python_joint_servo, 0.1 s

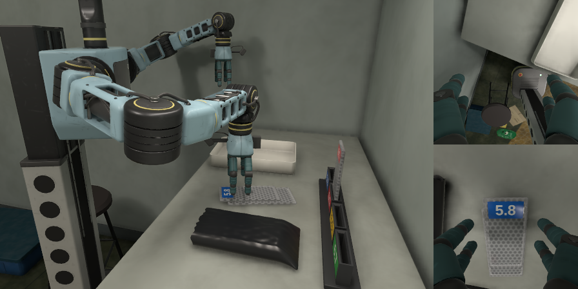R joints 77 54 -82 114 82 -91 -27, 433 -197 52, 0 0 -100, 7 100 0, 89, tips 19 -53 131, 19 53 131, -19 52 131, -19 -53 131. L joints 116 64 -93 102 -74 107 -49, 443 301 245, 0 0 -100, 0 -100 0, 112, tips 19 66 131, 19 -66 131, -19 -66 131, -19 66 131. Torso joints 641. Base. Camera 312 -908 412, 8 94 -34, 100 -9 0
right.servo_j([1.342, 0.950, -1.423, 1.983, 1.436, -1.586, -0.477])
right.gripper.move(0.089)
right.move_thumb(0.019, -0.053, 0.131)
right.move_index(0.019, 0.053, 0.131)
right.move_middle(-0.019, 0.052, 0.131)
right.move_ring(-0.019, -0.053, 0.131)
left.servo_j([2.020, 1.109, -1.630, 1.788, -1.295, 1.860, -0.856])
left.gripper.move(0.112)
left.move_thumb(0.019, 0.066, 0.131)
left.move_index(0.019, -0.066, 0.131)
left.move_middle(-0.019, -0.066, 0.131)
left.move_ring(-0.019, 0.066, 0.131)
torso.move(0.641)
base.move(0.000, 0.000, 0.000)

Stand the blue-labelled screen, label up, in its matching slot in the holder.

right.servo_j([1.306, 0.939, -1.445, 1.953, 1.394, -1.544, -0.494])
right.move_index(0.019, 0.054, 0.131)
right.move_middle(-0.019, 0.053, 0.131)
right.move_ring(-0.019, -0.054, 0.131)
